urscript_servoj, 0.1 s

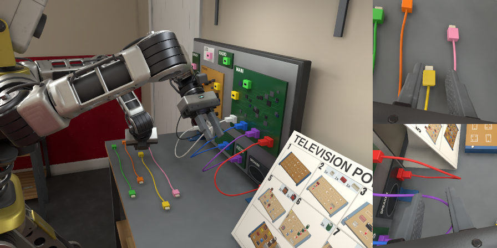R joints 117 25 -122 90 -93 106 -42, 495 -264 213, 8 -70 -71, -99 -11 0, 30. L joints 93 4 -118 91 -106 103 -22, 438 106 43, 26 65 -71, 93 -37 1, 30. Torso joints 389. Base. Camera 21 -874 524, 50 79 -35, 85 -53 1
servoj([2.0495, 0.4291, -2.1335, 1.5677, -1.6318, 1.8513, -0.7297]) # right
rq_move(186) # right
servoj([1.6152, 0.0616, -2.0632, 1.5915, -1.8460, 1.7993, -0.3888]) # left
rq_move(186) # left
set_torso([0.389])
set_base([0.000, 0.000, 0.0000])

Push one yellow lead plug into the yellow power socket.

servoj([2.0519, 0.4299, -2.1367, 1.5623, -1.6206, 1.8562, -0.7193]) # right
servoj([1.6226, -0.0176, -2.0804, 1.5099, -1.7451, 1.8021, -0.3253]) # left
set_torso([0.388])
set_base([0.000, 0.000, -0.0002])
